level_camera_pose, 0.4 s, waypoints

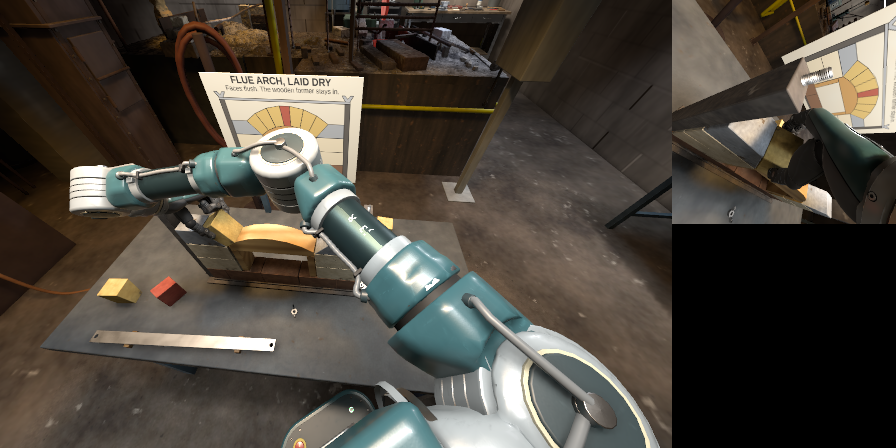R -301 424 377, 44 90 -5, 10 1 100, 51, tips 15 13 125, 24 79 126, 6 79 125, -10 42 56, -22 42 51. Base. Camera 682, 0 75 66, 100 0 0
R425606344544590495510501600051t500500500i500500500m500500500r500500500l500500500 B500500500

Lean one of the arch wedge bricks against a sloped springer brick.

R425606344544590495510501600056t500497500i500503500m500503500l500500501
